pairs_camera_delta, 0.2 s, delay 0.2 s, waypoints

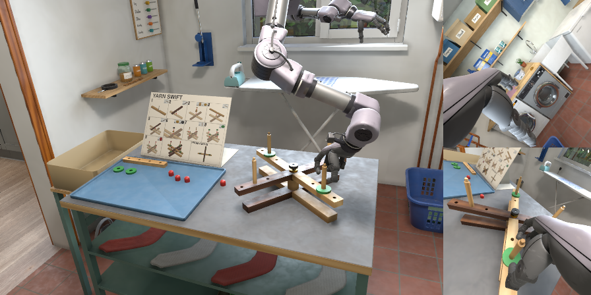R 316 95 1096, -19 94 27, -12 -30 95, 32, tips 15 14 110, 24 79 112, 5 43 74, -11 40 66, -27 38 59. L 707 -519 1659, 48 82 30, -67 12 73, 96, tips 15 12 123, 26 -105 124, 5 -106 125, -16 -106 122, -40 -102 103. Base. Camera 691, -7 -91 -41

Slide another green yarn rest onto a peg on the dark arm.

R: position x=-5 y=-63 z=-29 rotation rx=+0.1 ry=-0.1 rz=+0.4 grip=+1 thumb thumb_x=+0 thumb_y=+0 thumb_z=+0 index index_x=+0 index_y=+0 index_z=+0 middle middle_x=+0 middle_y=+0 middle_z=+0 ring ring_x=+0 ring_y=+0 ring_z=-1 little little_x=+0 little_y=+0 little_z=+0 | L: position x=+0 y=+0 z=+0 | base forward=-1 left=+0 turn_left=+0.0
